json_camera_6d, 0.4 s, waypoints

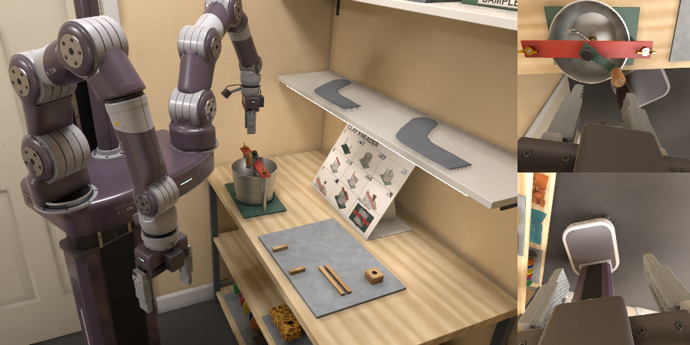R -188 240 895, -1 89 45, -63 35 -69, 94. L -31 -160 1565, -2 90 44, 16 43 -89, 50. Base. Camera 882, 1 -89 -45
{"right": {"position": [-0.188, 0.240, 0.895], "rotation": [0.775, 0.295, -0.559, -0.632, 0.345, -0.694], "gripper": 0.094}, "left": {"position": [-0.031, -0.160, 1.565], "rotation": [0.987, -0.055, 0.149, 0.158, 0.432, -0.888], "gripper": 0.050}, "base": [0.000, 0.000, 0.000]}

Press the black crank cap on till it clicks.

{"done": true}
